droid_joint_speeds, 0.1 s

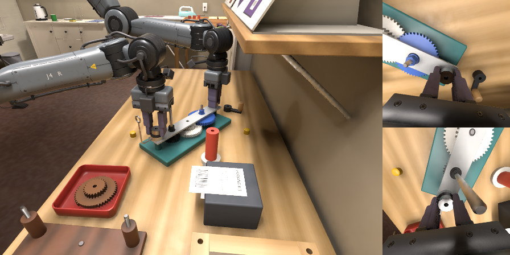R joints 8 6 -36 98 41 -104 92, 417 -103 89, 0 0 -100, 99 -12 0, 29. L joints 32 -5 -8 58 -34 -90 23, 577 109 76, 0 0 -100, 37 93 0, 27. Torso joints 786. Base. Camera 559 -579 409, -8 84 -54, 100 9 0

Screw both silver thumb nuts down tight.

[0.15, 0.08, -0.25, -0.09, 0.65, -0.08, 1.30, 0.79, 0.21, 0.09, -0.05, -0.29, -0.86, 0.17, -1.14, 0.81, 0.000, 0.000, 0.000, 0.00]
